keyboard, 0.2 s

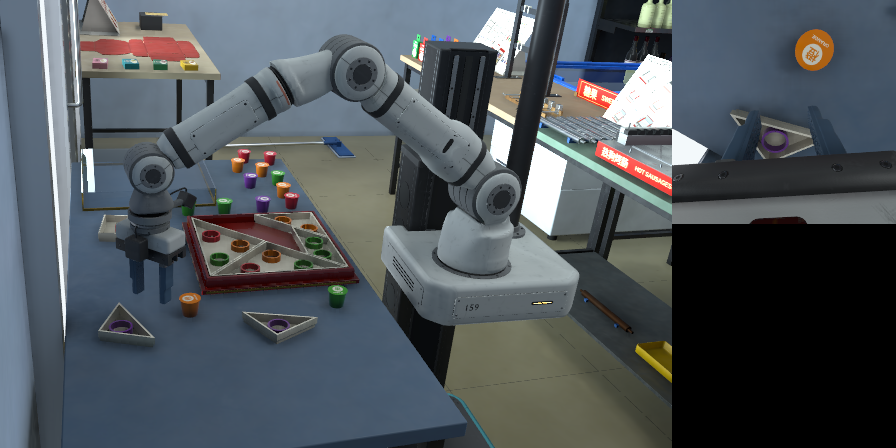R -261 634 1091, 1 100 0, 89 0 -46, 48. Base. Camera 1478, 4 40 91, 100 -9 0

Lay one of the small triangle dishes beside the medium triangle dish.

> a16 f3 s28
